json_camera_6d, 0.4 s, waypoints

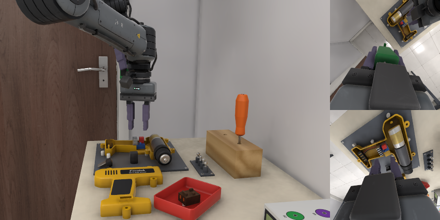R -76 43 885, -2 98 20, 99 4 -10, 31. L -119 -148 1037, 22 97 -3, -64 12 -76, 46. Base. Camera 297, 2 -98 -19
{"right": {"position": [-0.076, 0.043, 0.885], "rotation": [0.104, -0.194, 0.975, 0.994, 0.043, -0.097], "gripper": 0.031}, "left": {"position": [-0.119, -0.148, 1.037], "rotation": [0.739, -0.189, -0.646, -0.635, 0.123, -0.762], "gripper": 0.046}, "base": [0.000, 0.000, 0.000]}

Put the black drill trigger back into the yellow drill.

{"right": {"position": [-0.074, 0.046, 0.847], "rotation": [0.673, -0.130, 0.728, 0.740, 0.145, -0.657], "gripper": 0.031}, "left": {"position": [-0.119, -0.149, 1.037], "rotation": [0.737, -0.191, -0.648, -0.636, 0.124, -0.761], "gripper": 0.037}, "base": [0.000, 0.000, 0.000]}
